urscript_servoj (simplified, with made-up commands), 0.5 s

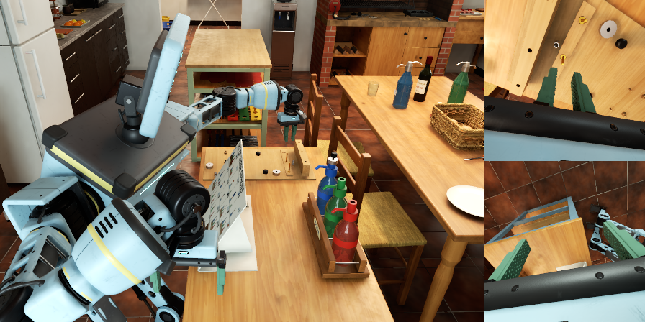R joints 132 57 -73 111 110 -115 -51, 420 -298 359, 0 -1 -100, -94 -34 0, 110. L joints 106 89 -82 51 91 -88 -90, 327 795 147, 1 0 -100, -79 -61 -1, 22. Torso joints 412. Base. Camera 699 -749 941, -31 80 -50, 93 37 2
right: servoj([2.3034, 1.0030, -1.2711, 1.9301, 1.9198, -2.0115, -0.8945])
right: rq_move(0)
left: servoj([1.8572, 1.5459, -1.4281, 0.8880, 1.5941, -1.5424, -1.5769])
left: rq_move(203)
set_torso([0.412])
set_base([0.000, 0.000, 0.0000])

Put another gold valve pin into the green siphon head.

left: servoj([1.7058, 1.4751, -1.4918, 0.7297, 1.7363, -1.3852, -1.5615])
set_base([0.000, 0.000, -0.0001])
